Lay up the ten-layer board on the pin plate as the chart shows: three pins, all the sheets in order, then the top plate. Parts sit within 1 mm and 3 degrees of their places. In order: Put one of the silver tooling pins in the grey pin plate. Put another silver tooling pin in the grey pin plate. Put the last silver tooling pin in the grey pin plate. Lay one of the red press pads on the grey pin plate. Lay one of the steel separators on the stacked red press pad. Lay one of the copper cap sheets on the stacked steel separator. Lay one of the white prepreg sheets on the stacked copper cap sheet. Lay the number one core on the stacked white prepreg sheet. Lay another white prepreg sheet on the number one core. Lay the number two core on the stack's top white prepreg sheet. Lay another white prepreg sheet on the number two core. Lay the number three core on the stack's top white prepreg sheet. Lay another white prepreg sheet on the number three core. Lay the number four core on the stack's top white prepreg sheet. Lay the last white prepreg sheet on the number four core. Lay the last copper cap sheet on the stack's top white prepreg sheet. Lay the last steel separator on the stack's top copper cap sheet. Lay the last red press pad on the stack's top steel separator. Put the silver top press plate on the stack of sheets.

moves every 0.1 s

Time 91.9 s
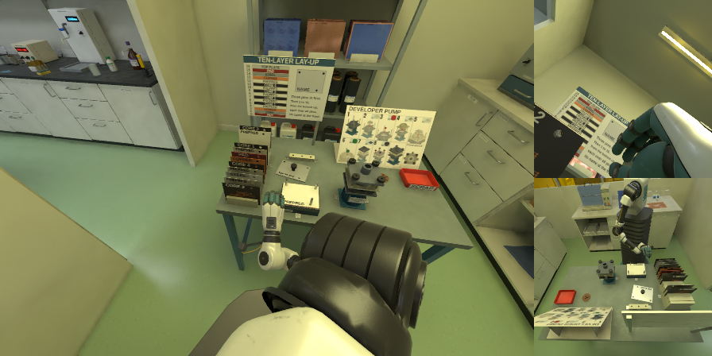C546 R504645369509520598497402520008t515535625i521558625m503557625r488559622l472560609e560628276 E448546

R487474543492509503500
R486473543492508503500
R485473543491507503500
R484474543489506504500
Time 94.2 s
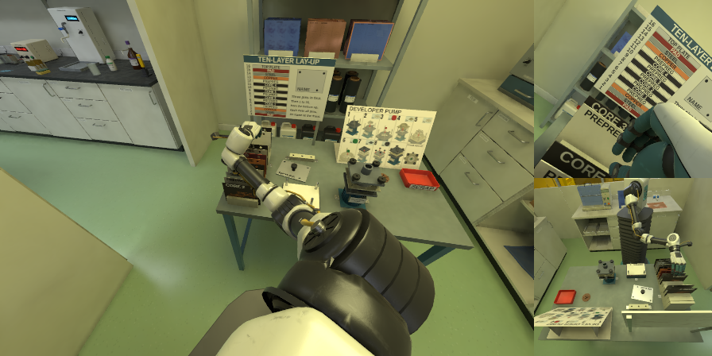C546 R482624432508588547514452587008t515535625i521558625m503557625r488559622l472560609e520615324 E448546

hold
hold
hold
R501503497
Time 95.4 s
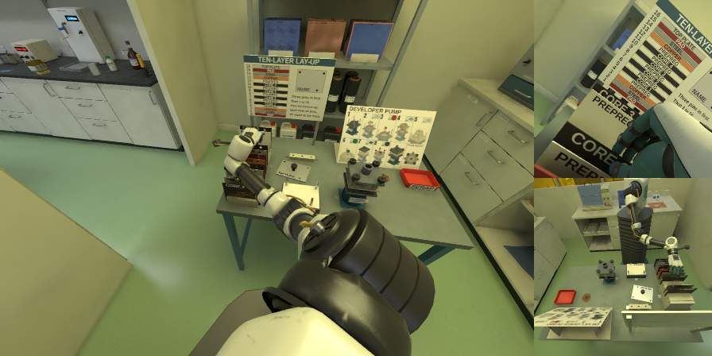C546 R483631431508588547515452586007t515536624i521558625m503557625r488559622l472560609e520617322 E448546

hold
R500501499
R500502500
R500502499
Rt501497501
Rt501496501
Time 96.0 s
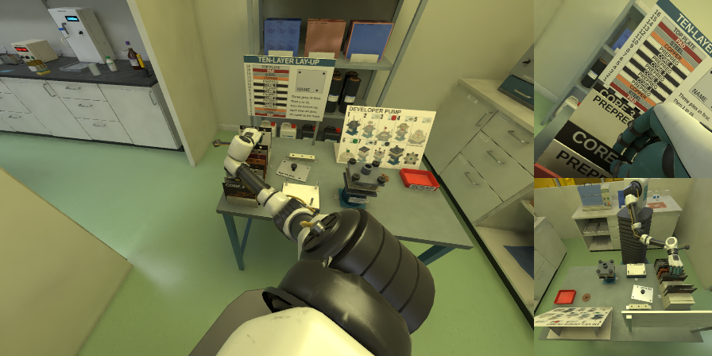C546 R483631431508588547515452587005t515538624i521558625m503557625r488559622l472560609e520617322 E448546

hold
Rt501502501i500495500m501496500r500495500l500495500
Rt500503501
Rt500503500i500494499m500495500r500494500l501494500
Rt501506497m500499499r500498499l501495500
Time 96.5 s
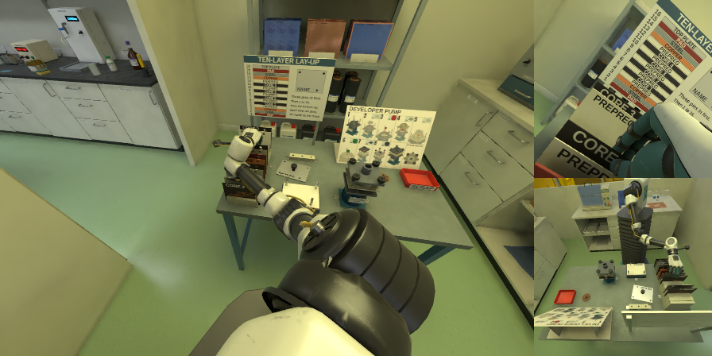C546 R483632431508588547515452587000t515539625i521554626m504554626r488556623l472554609e520617322 E448546

Rt503521490i499489495m500496497r500495498
Rt505533482i499482491m501492495r501494497
R500499500500500500500t505536480i498480490m501490495
R500494500498500500500t506534481r501493497
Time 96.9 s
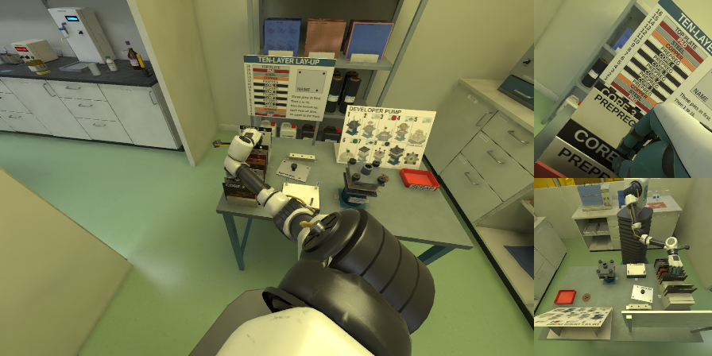C546 R483632431509588546515453587000t515543623i519553625m505554625r488556622l473552609e520617322 E448546

R501489501496499501500
R501483502493498501500t505533481
R501481501490498501500
R500477500490497501500
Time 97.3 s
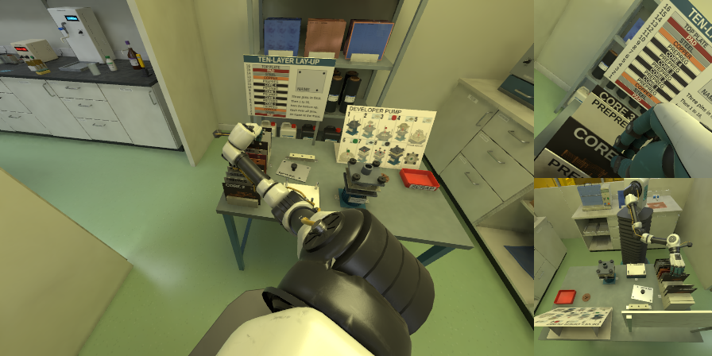C546 R483626432506593535513464593000t516543623i523553625m505554625r487555622l473552609e520613325 E448546

R500476498491496501500
R500474493497497500500
R501472488504498499500
R502478483510498497500
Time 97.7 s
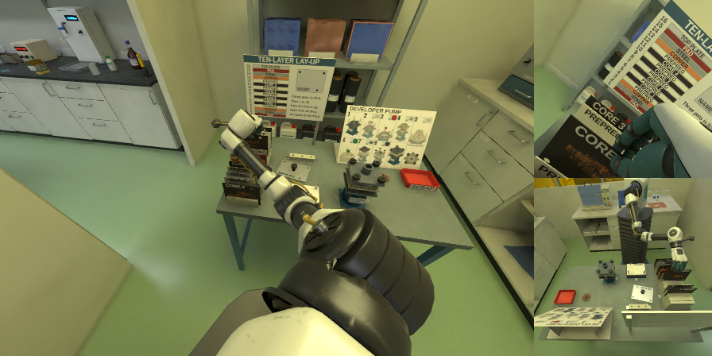C546 R483616428505594535508465593000t517543623i523553625m505553624r488552621l473552609e521610328 E448546

R504484480515498497500
R506489479518499497500
R508491480518499497500
R511491480518499496500
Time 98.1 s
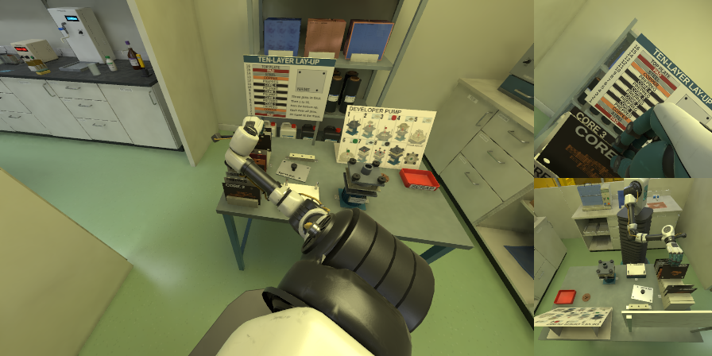C546 R486612421509581557504442582000t517543623i523553625m505553624r488552621l473552609e532617321 E448546

R514490479518499496500
R519491478518500497500
R523493479518500497500t502533481i497480490
R527498480517501496500
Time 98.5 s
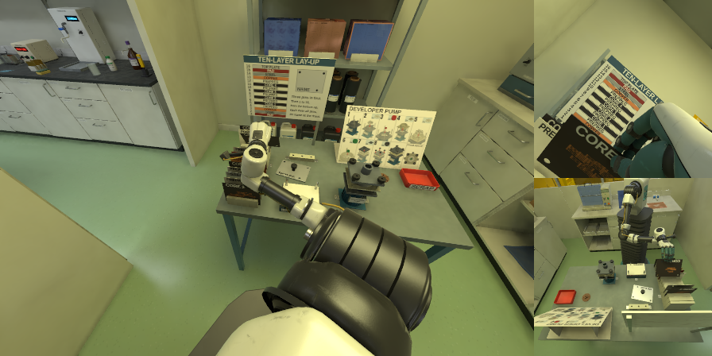C546 R495608413512563577500423563000t516543623i521554625m505553624r488552621l473552609e549618315 E448546

R529503482516504497500
R531512484515508498500
R532519485514510498500
R531523482515509497500i500478489m500493496r500499500
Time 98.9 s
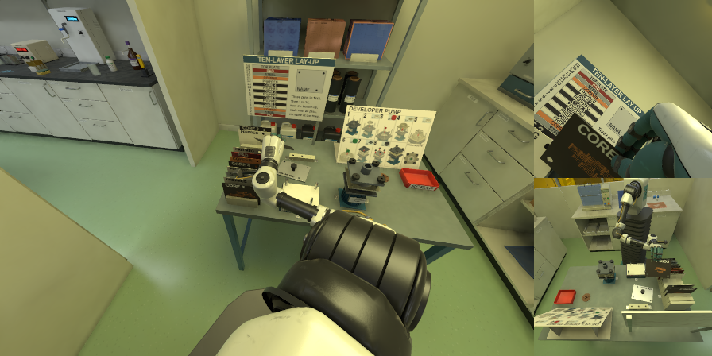C546 R509614407523544587503410544000t516543623i520554625m505552624r488551620l473552609e562616309 E448546

R530524477516508497500
R529525471517505497500
R527526466518502497500
R524526463517499496500r501497499
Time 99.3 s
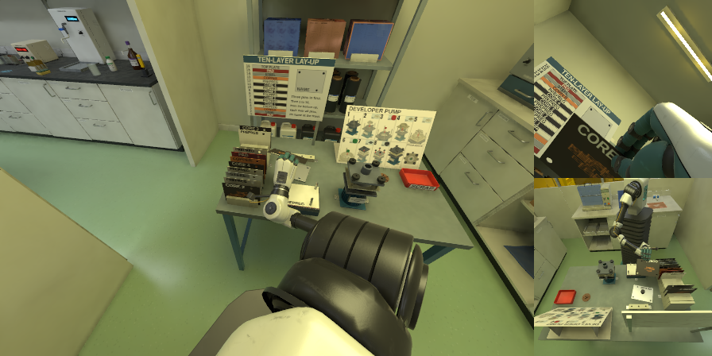C546 R521624394529519594501402520000t516543623i519554625m505553624r488551621l473552609e568617299 E448546

R522527460515497495500
R520526457514495495500
R518524457512493495500
R517524462510492495500
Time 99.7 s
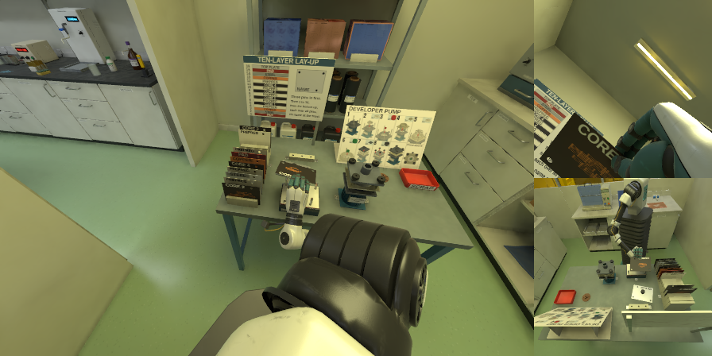C546 R530634376520498598492400500000t516543623i519554625m505552624r488551621l473552609e573618289 E448546

R516524469507493495500t502532482i500478489r500498499
R513521481504495496500
R511518490502496498500
R505510497501498499500
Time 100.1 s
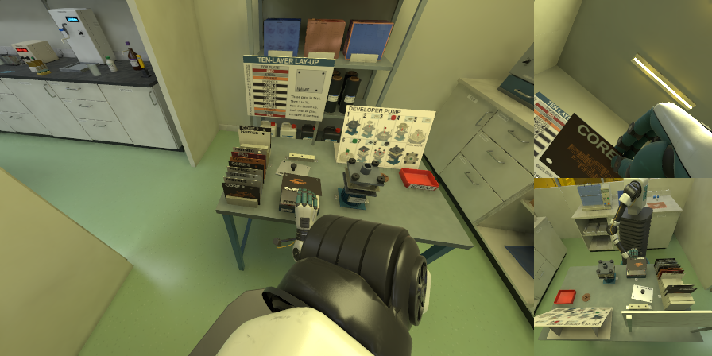C546 R535643369512492599488401493000t516543623i520554625m505553624r488551621l473552609e574618284 E448546

R501503499
hold
hold
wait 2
R498499501
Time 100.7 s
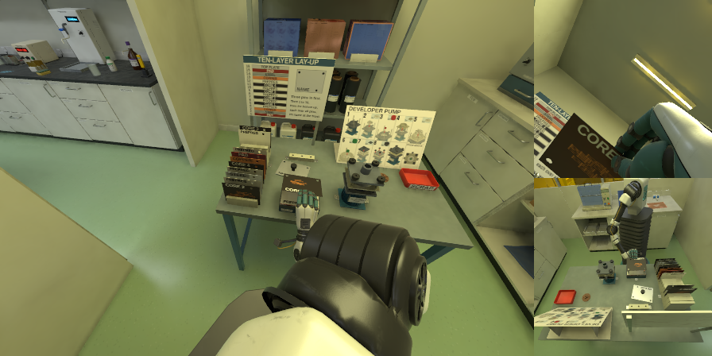C546 R535644369512492599488401493000t516543623i520554625m505553624r488551621l473552609e574618284 E448546

R497499502
hold
hold
Rt501532482m500494497
hold
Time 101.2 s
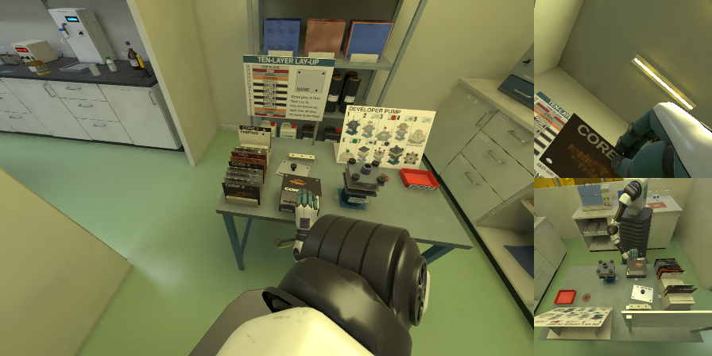C546 R535644369513492599488401493000t516543623i520554625m504553624r488551621l473552609e574619284 E448546

R499503499503500498500
R500511499508500494500
R500514499508500493500
R499511500
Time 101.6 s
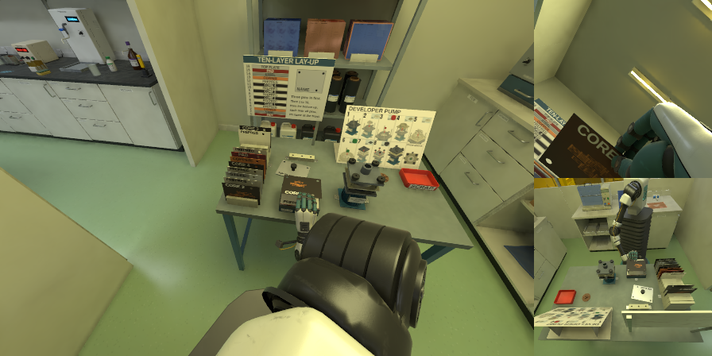C546 R535648369512482598481403485000t516543623i520554625m504553624r488551621l473552609e569622286 E448546

R498507500501500499500
R498506500
R499507499
R499508499
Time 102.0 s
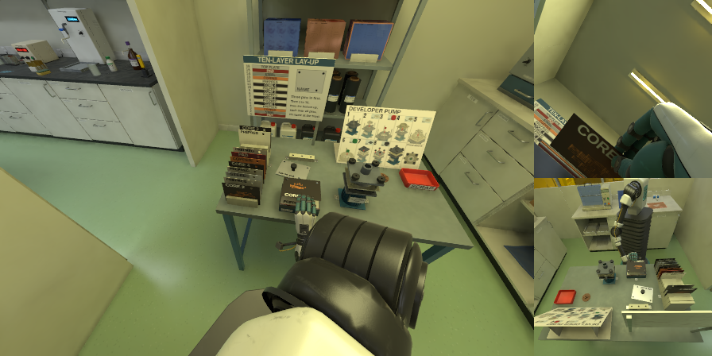C546 R535652369512482598481403484000t516543623i520554625m504553624r488551621l473552609e565624287 E448546

R499508500
R499508500500499500500
R499507500499499500500
R499506499497499500500
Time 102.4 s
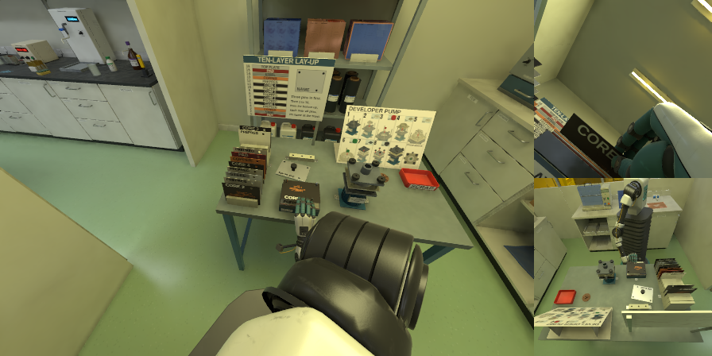C546 R535656369511483598481403485000t516543623i520554625m504553624r488551621l473552609e562625287 E448546

R500503499495499501500
R499500499493500501500
R499498500491500502500
R499497500489501503500t500532482r500498499
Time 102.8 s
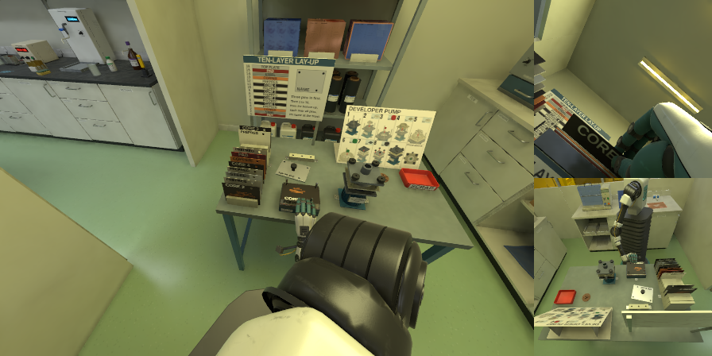C546 R536657369511495599484401497000t515543623i520554625m504553624r488551621l473552609e565624284 E448546

R498497500489501504500
R498498499489501504500
R498499499492501503500
R498499499496500501500
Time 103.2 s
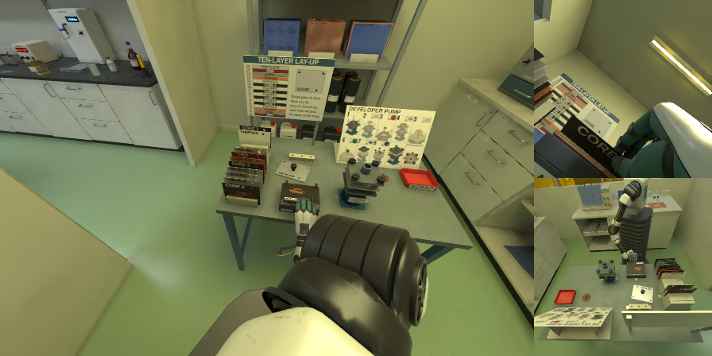C546 R535657369512509599489401511000t515543623i520554625m504553624r488551621l473552609e571621281 E448546

hold
R499498500
hold
Rt499517493i500488495m500497499r500499500
Rt499500500i500499500m500499500r500500501
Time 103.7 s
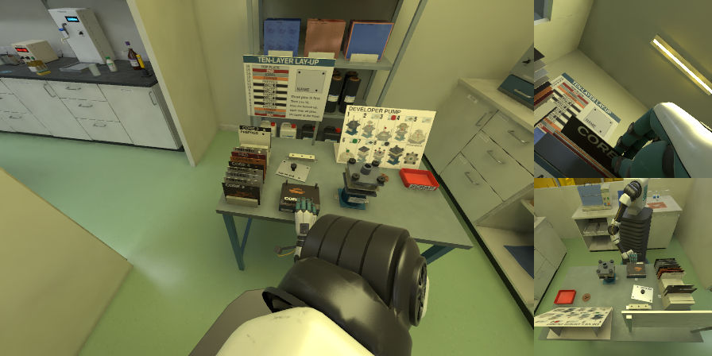C546 R535657369512510599489401511000t515543623i520554625m504553624r488551621l473552609e572621280 E448546

Rt500498500i500502500m500502500r500502500l500502500
Rt500498500i499503500m500503500r500504500l500504500
Rr500503499l500503500
Rr500502500
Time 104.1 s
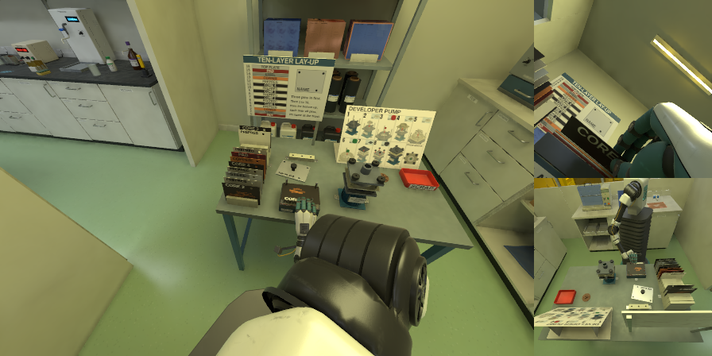C546 R535657369512510599489401511002t515539624i520556625m504555624r488555621l473555609e572621280 E448546

R497498488t500500499
R493499468
R490493465499501501500
R487481482496504502500t500499500i501501500r500502500l500506500
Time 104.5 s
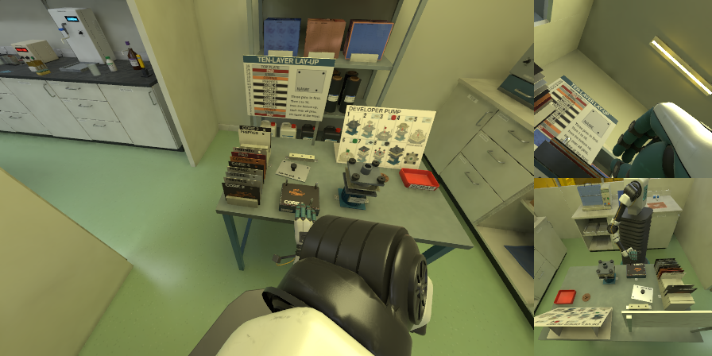C546 R533656359512510599490401512002t515539623i520557625m504556624r488555621l473555609e573621273 E448546

R482474506493505503500t500498501m500501501r500503500
R478475527492505503500t500497501m500502501
R475477539492505503500
R476479542491504504500
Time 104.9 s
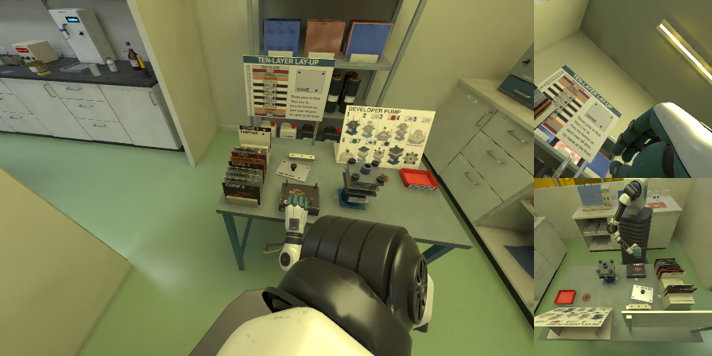C546 R525647368519522596496403523006t515537624i520558625m504557625r488558621l473561609e573621277 E448546

R477479541491503504500
R478478541492503503500
R479478542492502503500
R480478544491502503500
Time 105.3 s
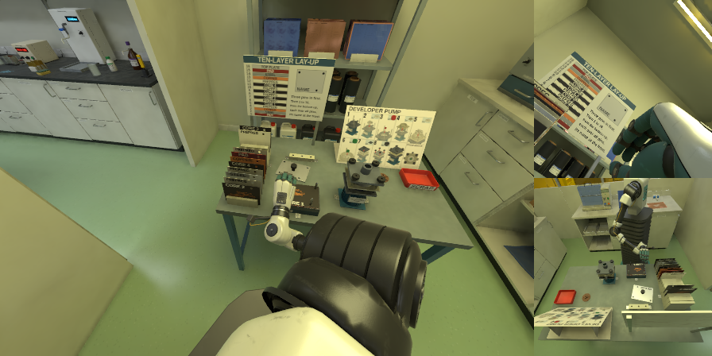C546 R516639386521536591502407536007t515536624i520558625m504558625r488558621l473561609e567622288 E448546

R480479543490501503500
R479478543490501503500
R479478543491501503500
R480478543491501503500
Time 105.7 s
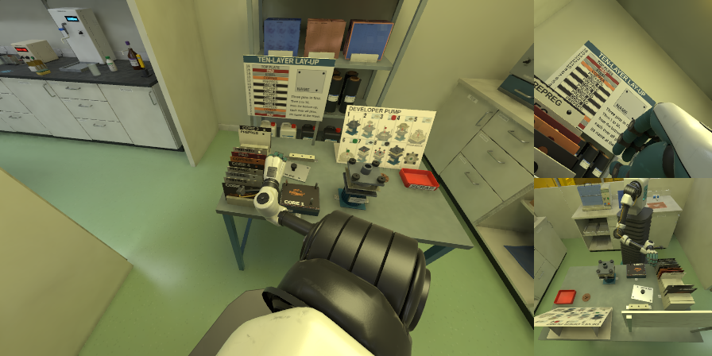C546 R508631404521549585507413549007t515536624i520558625m504558625r488558621l473561609e558622301 E448546

R480479544490501503500
R480479543489500503500
R480479543489500504500
R479479543489500504500
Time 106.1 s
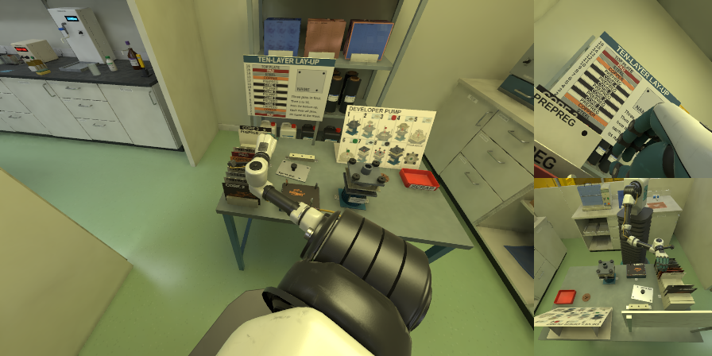C546 R500623423518563576511422562007t515536624i520558625m504558625r488558621l473561609e544620314 E448546

R479480543489499504500
R480480543488499504500
R481484540487499504500
R482488537486498504500
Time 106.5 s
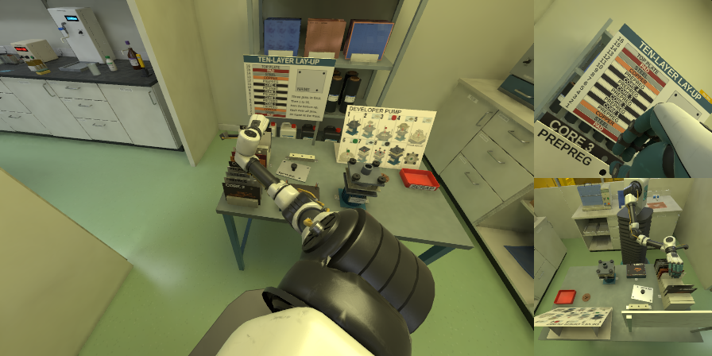C546 R491616441513576563514435575007t515536624i520558625m504558625r488558621l473561609e524613326 E448546

R486497529486498504500
R490509519487498503500
R495516510490499502500
R498516503
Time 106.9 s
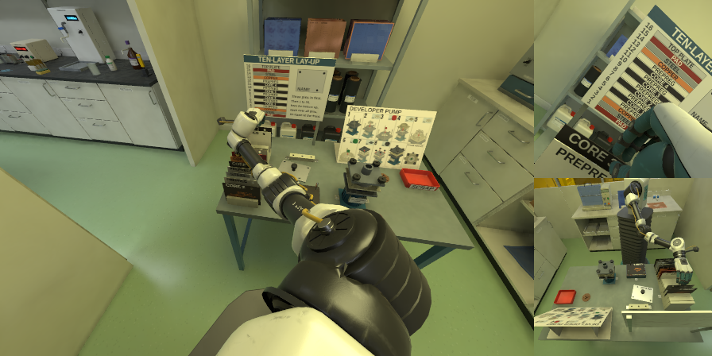C546 R486619450508587548515451586007t515536624i520558625m504558625r488558621l473561609e512603333 E448546

R500512498499500500500
R501510497
R501507498
R500506498
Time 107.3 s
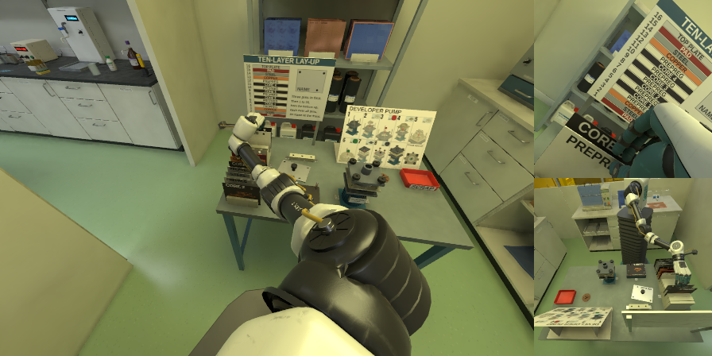C546 R486624451508588547515452587007t515536624i520558625m504558625r488558621l473561609e511603333 E448546

R500504498
R500503498
hold
hold
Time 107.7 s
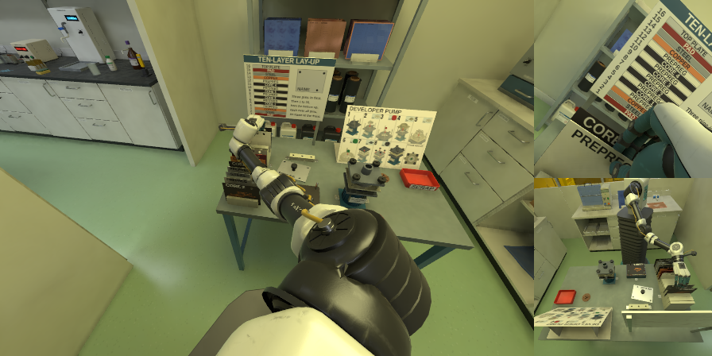C546 R486627450508588547515452587007t515536624i520558625m504558625r488558621l473561609e511603333 E448546

R501498498
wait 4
R501497497
R502497497
hold
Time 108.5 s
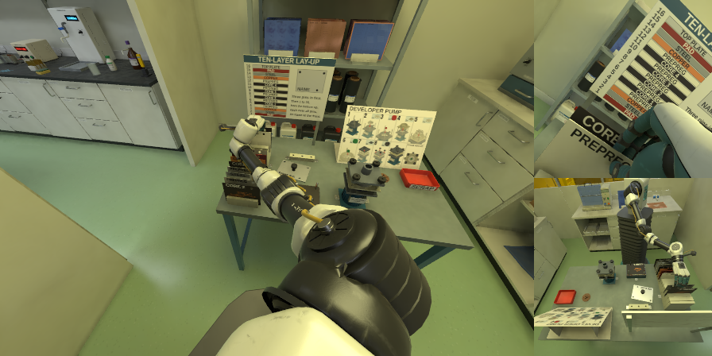C546 R486627450508588547515452587007t515536624i520558625m504558625r488558621l473561609e512604332 E448546

R500497498
hold
Rt500501501i501497500m500498500r500499500l500497500
Rt500504501i501495500m500495500r500496500l500495500
Ri500495500m500495500l500495500
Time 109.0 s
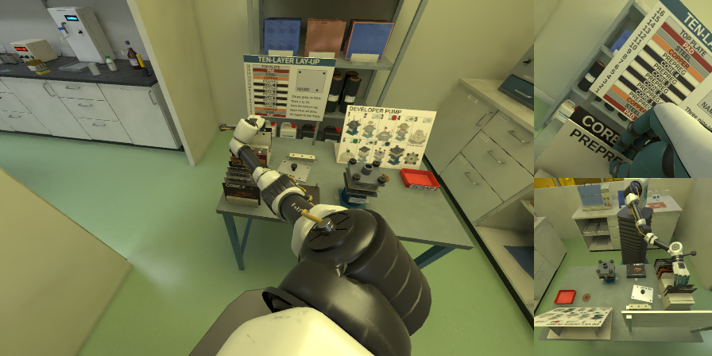C546 R486627450508588547515452587002t515538625i521555626m504555626r487556621l473557609e512604332 E448546

Rt500506500i500495500m500495500r500496500l500495500
Rt501512496i499495498m500498499r500499500l500495500
Rt503526488i499488494m500495496r500497499
Rt505537478i498481489m501491494r501494498
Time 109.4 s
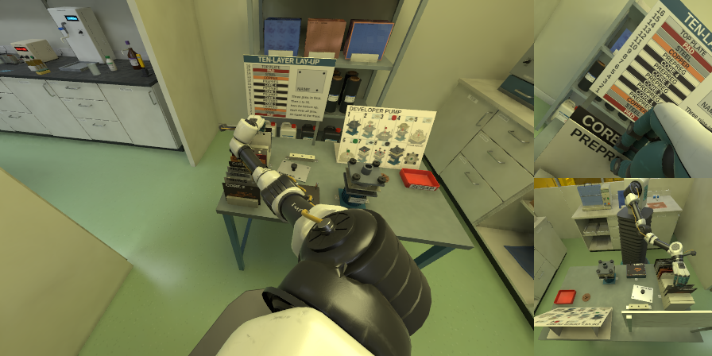C546 R486627450508588547515452587000t515541624i521553625m504554625r487556622l473552610e512604333 E448546

R501494499499500501500t505536479m501490494r501493497
R501489499497500501500i498480490m501489494l500497499
R501484500494499501500r501493497
R501482500491498501500t505534481l500499500
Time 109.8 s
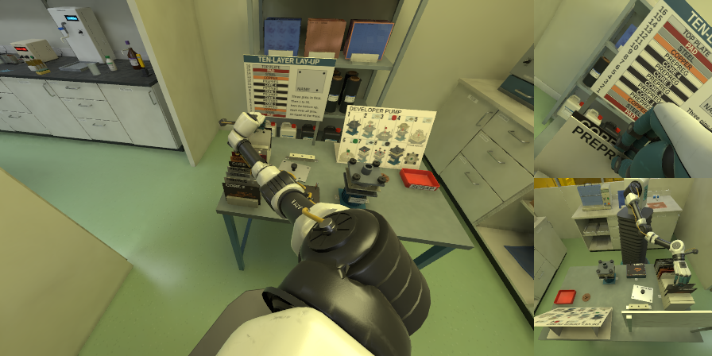C546 R486623450507591541514459590000t515542623i521553625m504553625r487555622l473550609e511602334 E448546

R501480501489497502500
R501479500488497502500
R500476495494497500500
R499474488502496498500
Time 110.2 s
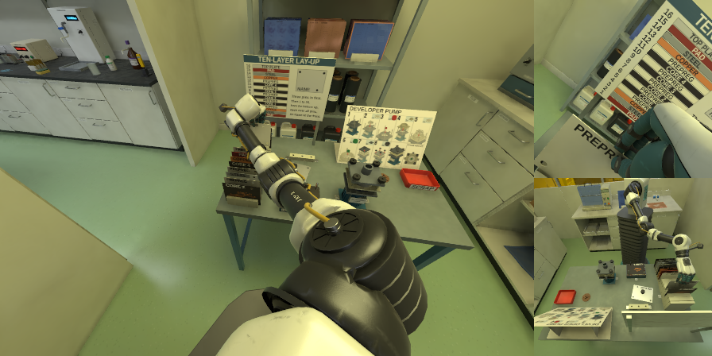C546 R486614449504595530509470595000t515542623i521553625m504552624r488552621l473550609e510595338 E448546

R502477483509497497500
R505480480514498497500i499479490m501492496r500499500
R507485479517498497500
R508488479518498496500
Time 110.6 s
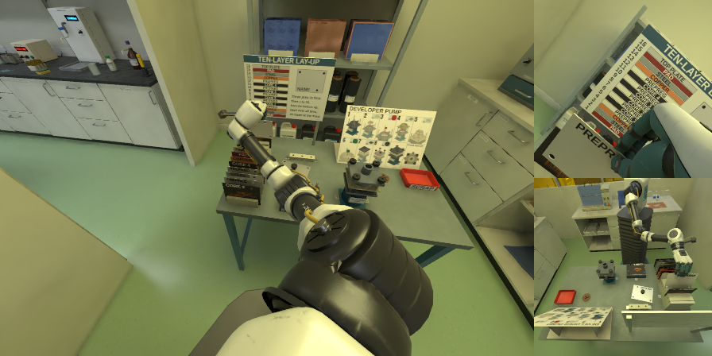C546 R489607442507586550504450586000t516542623i520553625m505552624r488551621l473550609e521605333 E448546

R511490479518499496500
R514490479518499497500t504534481i499478489r500498499
R518491479517499497500
R522491479517499496500
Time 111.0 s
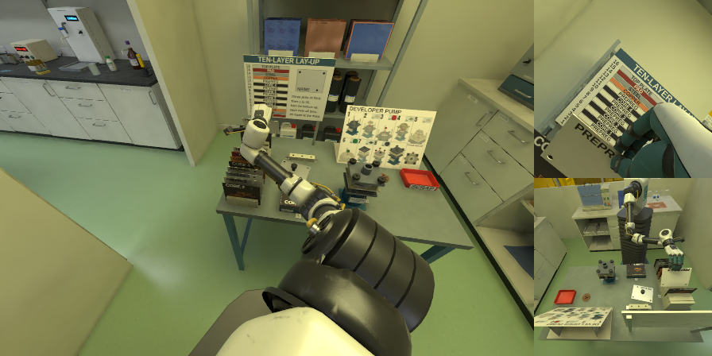C546 R495603434511570571500429570000t516542624i522553625m505552624r488551621l473550609e539611326 E448546

R524495476517500496500
R524500471517502497500
R522507466517503497500
R519514463517503497500
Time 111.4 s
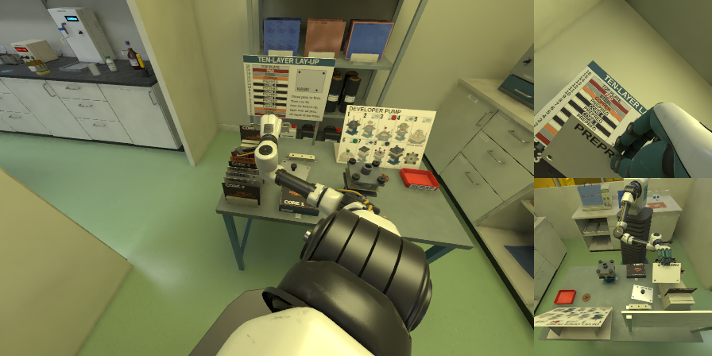C546 R505604422515549586497414550000t516542624i522553625m505552624r487551621l473550609e559608320 E448546

R519520460517503497500
R520523459516503498500
R520524458515502498500
R520524458514501498500
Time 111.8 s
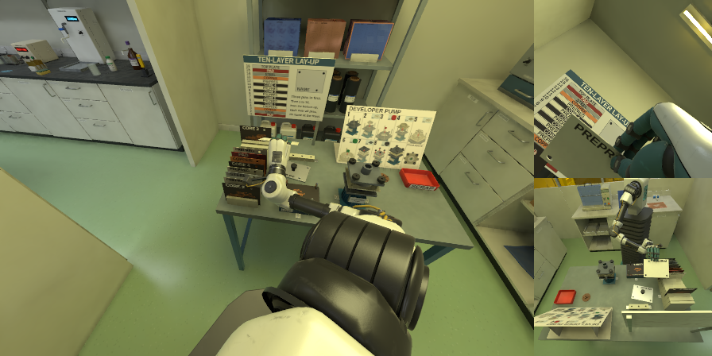C546 R513613405519528594495404529000t516542624i522553625m505552624r487551621l473550609e570610310 E448546

R521525458513500498500
R521525459512500498500
R520526459511499497500t502534481r501497499
R520526460511499497500
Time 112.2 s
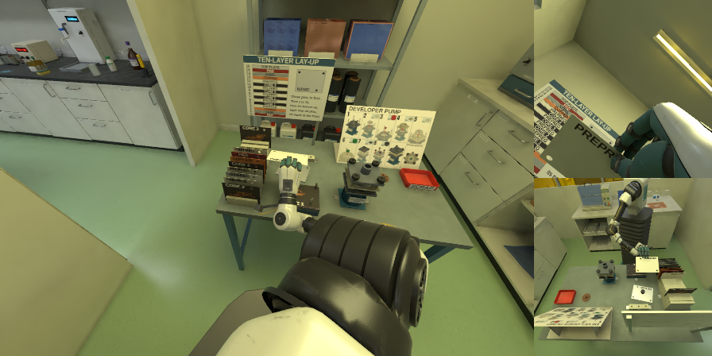C546 R522623387517510598492401512000t516542624i522553625m505552624r488551621l473550609e576612298 E448546

R520527461511498497500
R520528462510498497500
R520528467509498497500
R518528473507498498500
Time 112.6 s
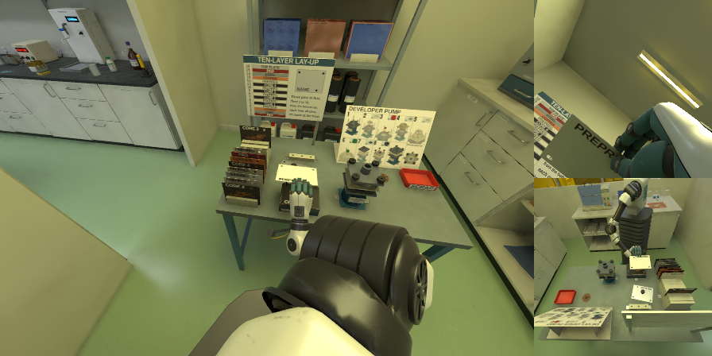C546 R530635372514496599488401497000t516542624i522553625m505552624r488551621l473550609e578615288 E448546

R515526482505499498500
R511522490503499498500
R506513496
hold
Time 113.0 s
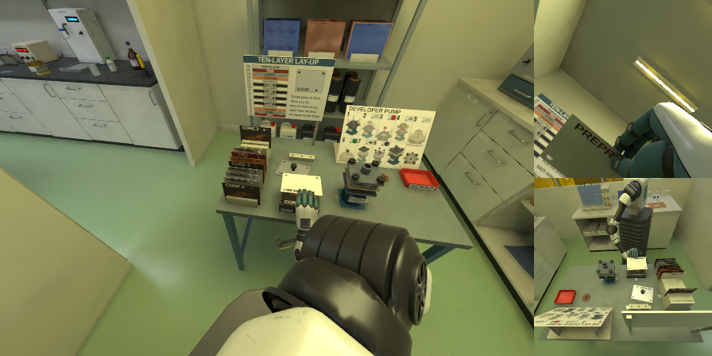C546 R535643368512492599486401493000t516542624i522553625m505552624r488551621l473550609e575618284 E448546

hold
Rm500493497
hold
R499499501501500500500
R498499502
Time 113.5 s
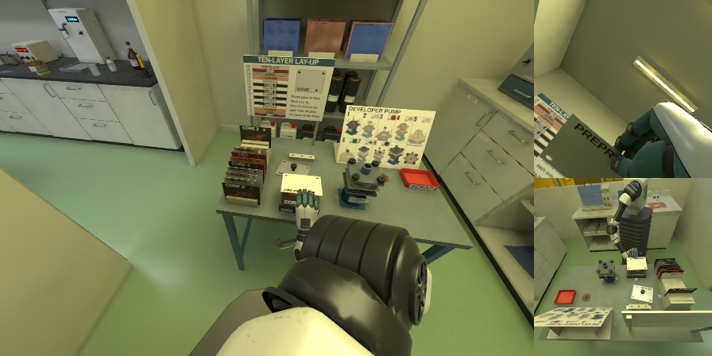C546 R535643368512491599486401493000t516542624i522553625m504552624r488551621l473550609e575618284 E448546

hold
R498499500
hold
hold
R500507500502502500500
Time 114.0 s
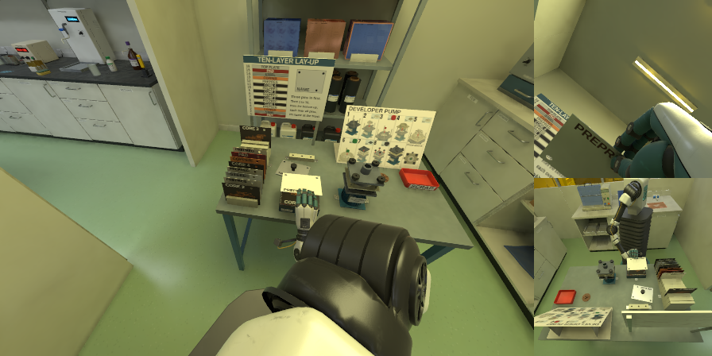C546 R535643369512491599486401493000t516542624i522553625m504552624r488551621l473550609e574618284 E448546

R502515500503503499500
R500514500
R499509500t501533482r500496498
R499507499
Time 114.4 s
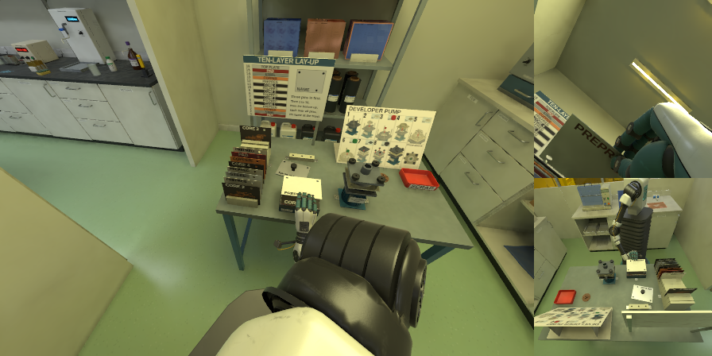C546 R536649369514488598485402490000t516542624i522553625m504552624r488551621l473550609e569622284 E448546

R499506499
R498507500
R498508500
R498509500
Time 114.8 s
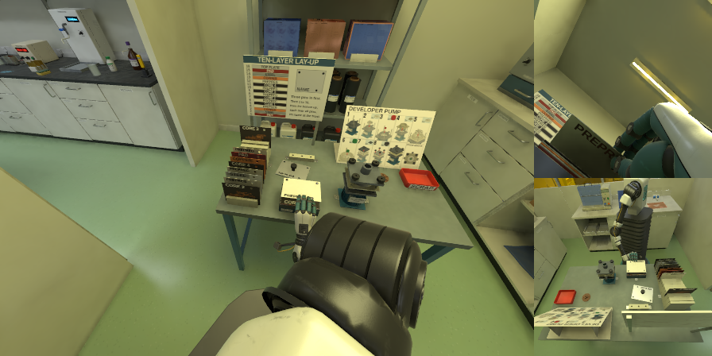C546 R536653369514488598486402490000t516542624i522553625m504552624r487551621l473550609e566624285 E448546

R499508500
R499506500499500501500
R499505500497500501500
R499502500495500501500
